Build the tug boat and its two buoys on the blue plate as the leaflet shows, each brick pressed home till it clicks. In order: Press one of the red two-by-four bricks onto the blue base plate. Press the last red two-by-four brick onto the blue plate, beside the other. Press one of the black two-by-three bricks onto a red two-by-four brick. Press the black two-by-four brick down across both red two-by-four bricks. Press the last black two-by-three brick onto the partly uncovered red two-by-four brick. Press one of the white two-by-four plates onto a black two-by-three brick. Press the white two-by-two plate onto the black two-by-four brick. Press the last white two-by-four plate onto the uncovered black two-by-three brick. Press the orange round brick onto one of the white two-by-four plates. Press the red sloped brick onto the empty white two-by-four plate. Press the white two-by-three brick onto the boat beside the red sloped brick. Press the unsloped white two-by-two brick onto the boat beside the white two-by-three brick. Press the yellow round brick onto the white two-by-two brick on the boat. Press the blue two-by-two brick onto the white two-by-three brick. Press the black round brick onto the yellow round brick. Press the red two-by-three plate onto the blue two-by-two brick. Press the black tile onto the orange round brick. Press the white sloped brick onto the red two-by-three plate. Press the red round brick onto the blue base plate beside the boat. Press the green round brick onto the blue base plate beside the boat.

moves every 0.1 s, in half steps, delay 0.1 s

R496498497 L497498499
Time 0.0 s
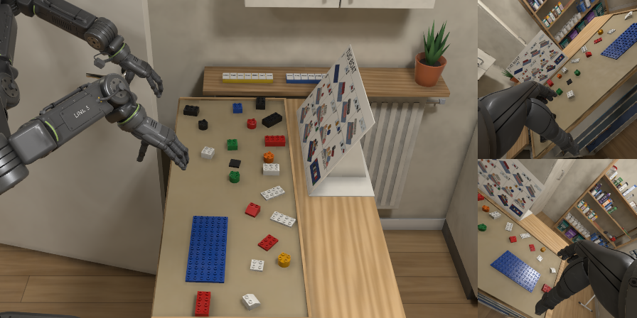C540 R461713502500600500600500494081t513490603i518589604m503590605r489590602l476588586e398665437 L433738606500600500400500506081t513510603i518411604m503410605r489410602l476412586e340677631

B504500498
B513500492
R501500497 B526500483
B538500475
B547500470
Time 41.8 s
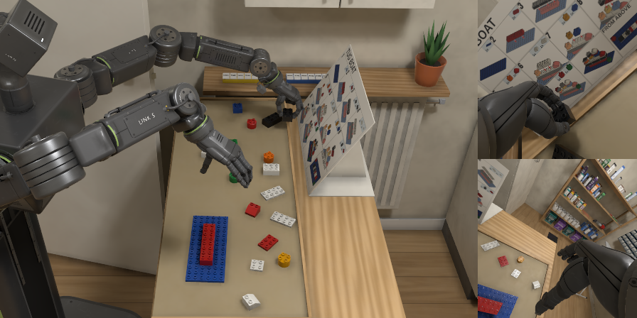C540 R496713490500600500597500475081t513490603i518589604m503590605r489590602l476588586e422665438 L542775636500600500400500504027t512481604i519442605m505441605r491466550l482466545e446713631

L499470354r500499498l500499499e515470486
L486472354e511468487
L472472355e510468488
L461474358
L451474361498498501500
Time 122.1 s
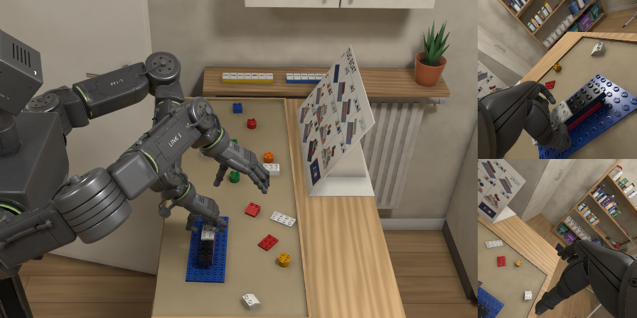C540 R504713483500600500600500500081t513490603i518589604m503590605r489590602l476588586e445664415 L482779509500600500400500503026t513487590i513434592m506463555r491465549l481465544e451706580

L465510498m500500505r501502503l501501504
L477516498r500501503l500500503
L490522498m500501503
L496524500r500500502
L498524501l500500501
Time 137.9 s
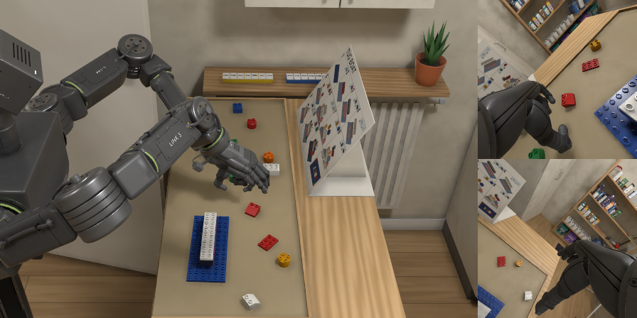C540 R504713483500600500600500500081t513490603i518589604m503590605r489590602l476588586e445665415 L501778548500600499400500510028t513488591i513433592m506464562r491466555l482467550e430705602

hold
hold
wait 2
Lt501501503i500497504m499500504
Lt501507510i501490511m499498518
Lt502515512i502483512m499481536
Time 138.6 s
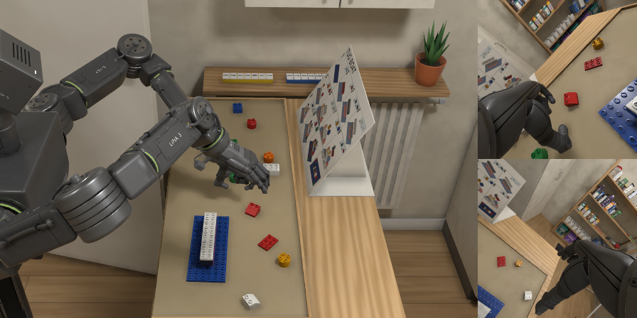C540 R504713483500600500600500500081t513490603i518589604m503590605r489590602l476588586e445664415 L502778549500600500400500510028t513489591i513432593m505464563r491466555l482467550e429705602

Lt499519509i504483507m500453537
Lt499515503i505492503m501455524
Li505498501m501468507
Li503499500m501485500
hold
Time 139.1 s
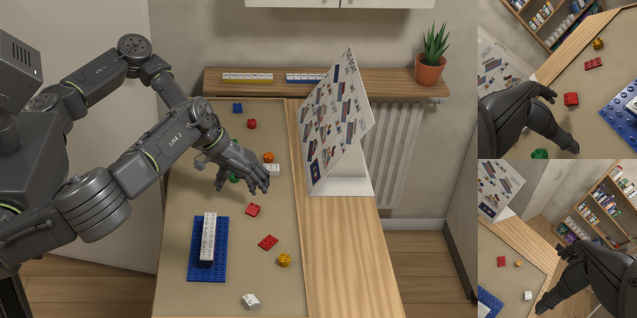C540 R504713483500600500600500500081t513490603i518589604m503590605r489590602l476588586e445664415 L502778549500600500400500510081t513510603i518412605m505418606r491466555l482467550e430705602

L498498501t500498501i500503501m500503500
L505492513t499492501i500509501m500511500
L515486533500502500500t499489501i500512501m500511500
L528486560t500489501i500510500m500511500e481506512
L539492585500504500500i500509499m500505499e480510513
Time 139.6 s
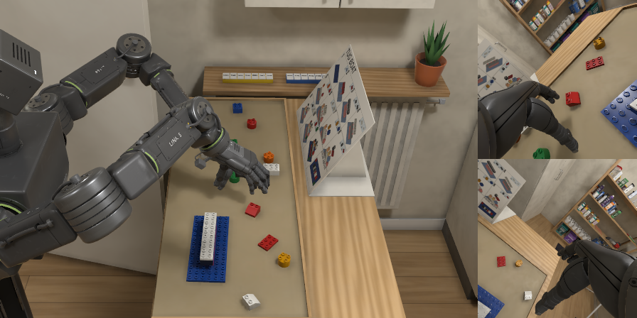C540 R504713483500600500600500500081t513490603i518589604m503590605r489590602l476588586e445664415 L503777550500600500400500510071t512505604i520421606m505421606r491466555l482467550e429705602

L550498605500504500500t500495499i500502500m500505500e483512511
L555500616t500496499i500503500m500503500
L556500622501504497500t500503500
L557502624501504497500t500496500i500507499m500506499r500500499l500500499
L557500624501506497500t500498500i500501500m500501500r500501500l500500501
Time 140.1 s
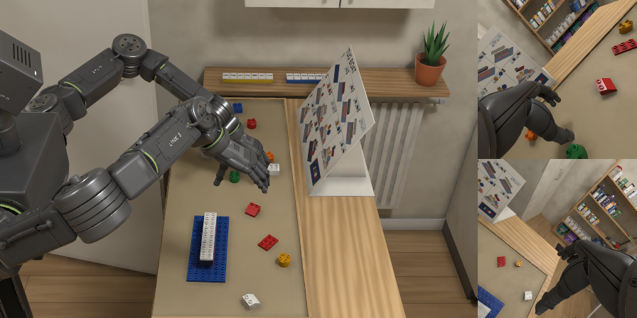C540 R504713483500600500600500500081t513490603i518589604m503590605r489590602l476588586e445665415 L512777571499600499401499513054t513495605i520429606m505429605r491466555l482467550e425707605

L556502622t500499499m500499500
L553510612502504499500t500499499r500500501
L545520596502504499500t500500499i500501500m500501500
L531530565t500493500i500504500m500504500r500499499l500500499
L516534535t500499500i500499500m500499500r501500500
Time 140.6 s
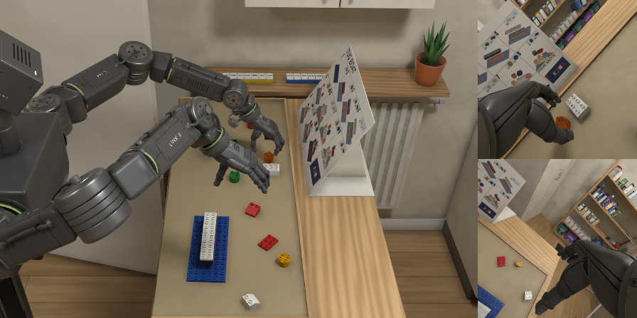C540 R504713483500600500600500500081t513490603i518589604m503590605r489590602l476588586e445665415 L524778595499600499401499516051t513493604i520430606m505430605r491466556l482467550e430712602

L505526513m500498500r501500500
Lr500500501
Lt500501500l500500501
hold
hold
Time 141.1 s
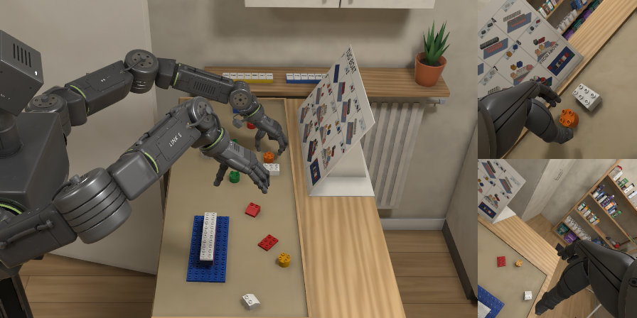C540 R504713483500600500600500500081t513490603i518589604m503590605r489590602l476588586e445665415 L526783600500600500401500517050t513492604i520429606m505429605r492466556l482467550e433716600

hold
hold
hold
L495496496
hold
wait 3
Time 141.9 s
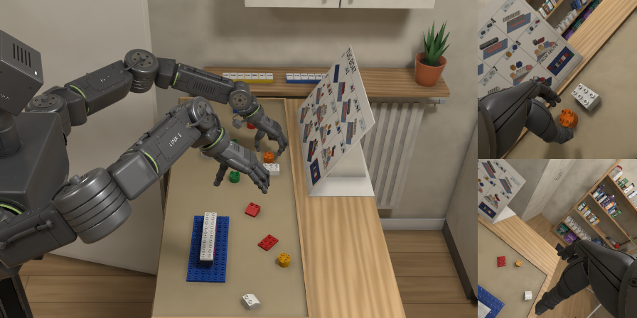C540 R504713483500600500600500500081t513490603i518589604m503590605r489590602l476588586e445665415 L526783599500600500401500517050t513492604i520429606m505429605r492466556l482467550e433716600

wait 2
L499516498t500494500i500504500m500505500
L501532497e513514486
L500536496i500504500m500505500
L500524496t500496500i500505500m500505500
L496512497502500499500t500496500i500505500m500505500
Lt500496500i500506500m500505500
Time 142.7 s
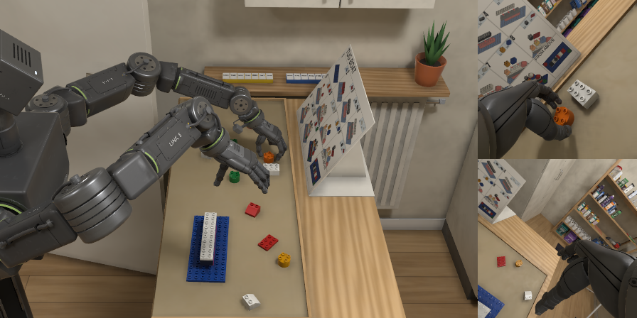C540 R504713483500600500600500500081t513490603i518589604m503590605r489590602l476588586e445665415 L526788599499600500401500517040t513487604i520433606m505435605r492466556l482467550e434718598

Lt500496500i500506500m500505500
Lt500496500i500506500m500505500
Lt500496500i500506500m500505500
L498494496t500499500i500502500m500501500
L497476495t500493499i500504499m500502499r500500499l500500499
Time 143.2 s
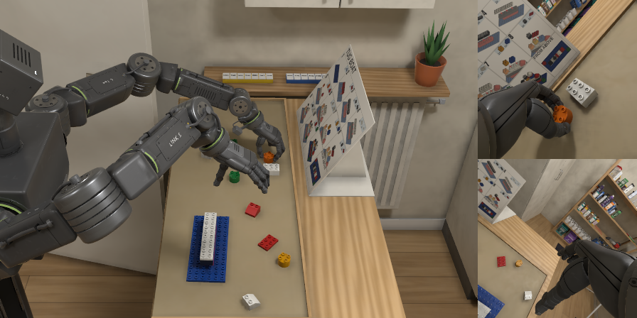C540 R504713483500600500600500500081t513490603i518589604m503590605r489590602l476588586e445665415 L526789599500600500401500517028t513482605i520442606m505442606r492466556l482467550e434718599

L492454488500502500500t501487497i499506498m500504498r500500497l501500498
L479436464500508500500t501484496i499508497m500506497
L464428435499516498500m500506498l501500498
L448436408500524500500t501484496i499509498m500508498r500500498l500500498
L436448389500528500500r500500498e461466525
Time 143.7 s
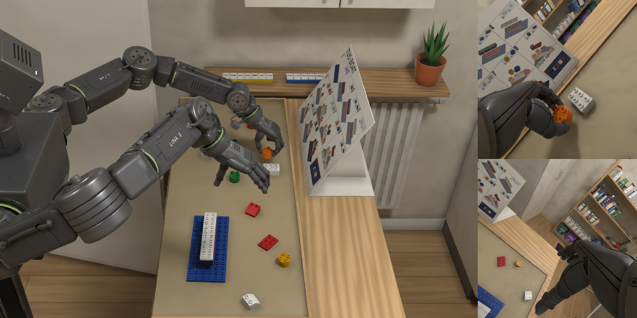C540 R504713483500600500600500500081t513490603i518589604m503590605r489590602l476588586e445665415 L524781595500600500402500520025t513481604i520443605m505443605r492466553l483467548e431713601

L431460378500530500500t502485496r500500498l500500498e465472520
L429466375498530501500e470476516
L428470373498532501500r500500498l500499498e480486510
L427472371498532501500e486488507
L427472371499532503500e493490504
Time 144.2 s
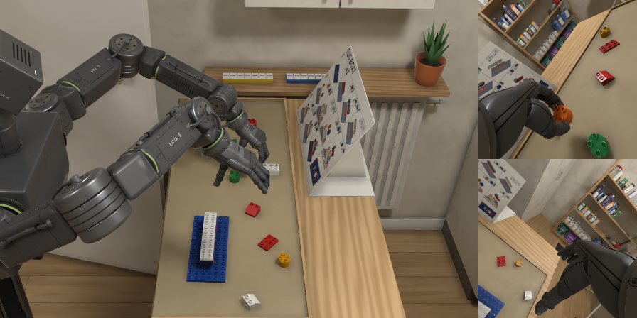C540 R504713483500600500600500500081t513490603i518589604m503590605r489590602l476588586e445665415 L512772572501600501408501539025t513481604i520443606m506443605r492466551l482466546e423707606

L427472371498532501500r500499498l500499498e503484496
L427472371498532501500e510486493
L427472371498532501500
L427476371499530503500
L429484375499530503500r500499499
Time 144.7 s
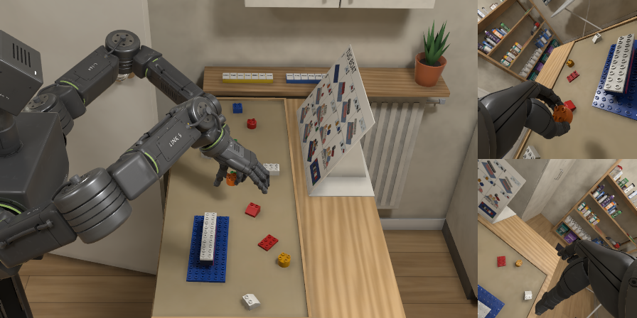C540 R504713483500600500600500500081t513490603i518589604m503590605r489590602l476588586e445665415 L498767547501600500418501558025t513481604i520443606m506443605r492465548l482465543e422705606

L437504386499528503500
L447526406498524501500
L463540438498516501500
L478544466
L491532487500504500500
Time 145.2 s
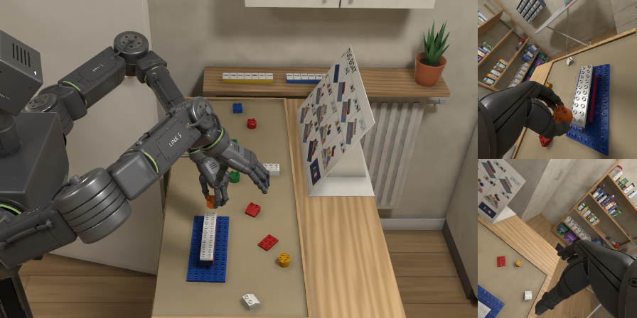C540 R504713483500600500600500500081t513490603i518589604m503590605r489590602l476588586e445665415 L487767527500600500429500571025t513481604i520443606m506443605r492464547l482465543e429704602

hold
hold
hold
hold
hold
hold
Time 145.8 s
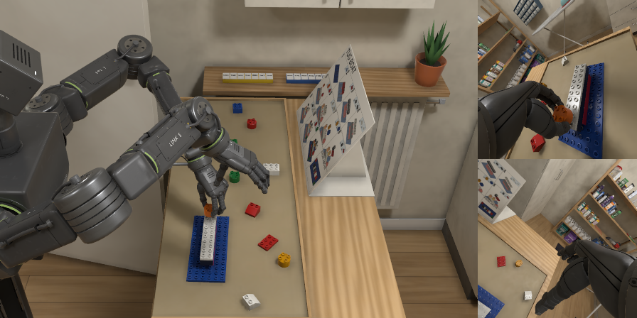C540 R504713483500600500600500500081t513490603i518589604m503590605r489590602l476588586e445665415 L485772525500600500431500573025t513481604i520443606m506443605r492464547l482465543e430706601

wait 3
L497502499e502494499
L497506499
L497510499
L497510499
L497510499
L497508499
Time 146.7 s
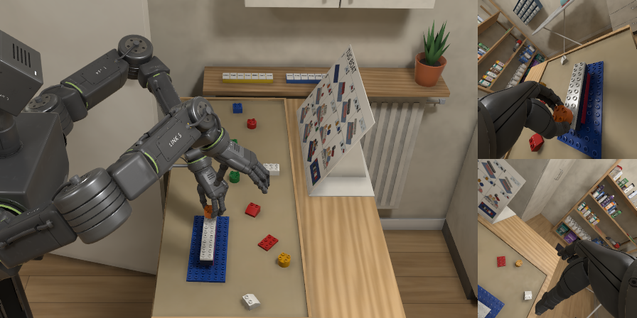C540 R504713483500600500600500500081t513490603i518589604m503590605r489590602l476588586e445665415 L485774525500600500431500573025t513481604i520443606m506443605r492464547l482465543e431706601

L498508496
L498506496
hold
hold
hold
L497506499t503475492i498513496m499511495
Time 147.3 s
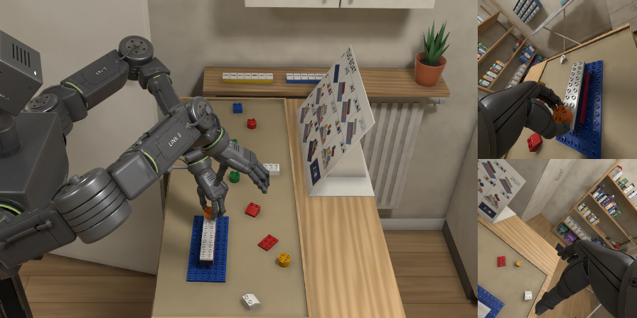C540 R504713483500600500600500500081t513490603i518589604m503590605r489590602l476588586e445665415 L485775525500600500431500572025t513481604i520443606m506444605r492464547l482465543e431706601

L497510499t504467487i498517494m499515493
L497514499t504466486
L499516498i498518494
L499518498
L499518498
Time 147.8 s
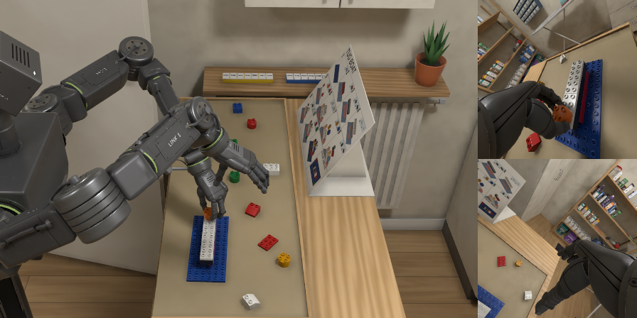C540 R504712483500600500600500500081t513490603i518589604m503590605r489590602l476588586e445665415 L485776525500600500431500573024t513481604i521444605m505444604r492464547l482465543e431707601

hold
hold
hold
L497508499t502474491i497513496m500511496
L497502499t501491498i499504499m500504499
L497498499t500501500i500499500m500499500
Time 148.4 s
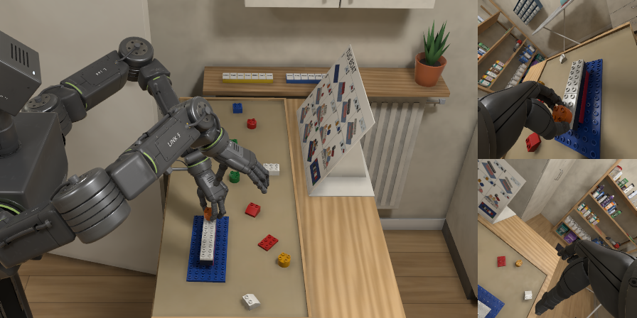C540 R504713483500600500600500500081t513490603i518589604m503590605r489590602l476588586e445665415 L485777525500600500431500572024t513481604i521445605m505445604r492464547l482465543e431707601

L497498499t500501500i500498500m500499500
L497496499t500501500i500497500m500498500
L497490499t500501500i500497500m500498500
L497474499t500504500i500493500m500494500r500500501l500501501
L504458503500498500500t500508500i499489500m500488500r500501504l500500502
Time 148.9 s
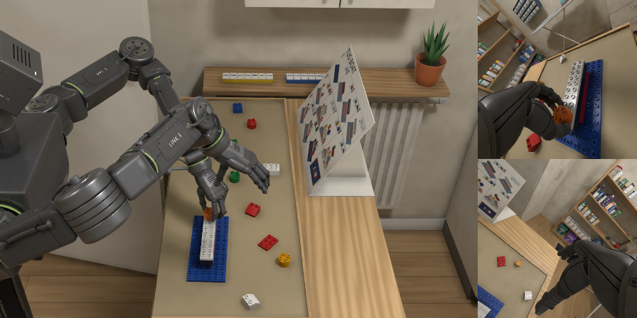C540 R504713483500600500600500500081t513490603i518589604m503590605r489590602l476588586e445665415 L485776525500600500431500573030t513484604i521441605m505442604r492464547l482465543e431707601

L526454516500492500500t500508500i499489500m500489501r500501503l500501503
L552464532500484500500r500501505e503480496
L578486547500478500500t500502500l501502503
L592510556500476500500r500501504l501501503
L598530560500474500500l501501502
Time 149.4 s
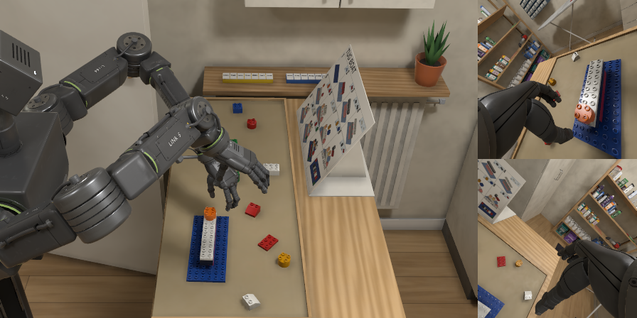C540 R504712483500600500600500500081t513490603i518589604m503590605r489590602l476588586e445665415 L494769530500600500425500566050t512492604i520430605m505430605r492466553l482467547e430704601

L596540561502474499500l500500502
L587546554501476497500
L570550545501478497500
L547550530l500500501e530518475
L526544516501490497500e522514482
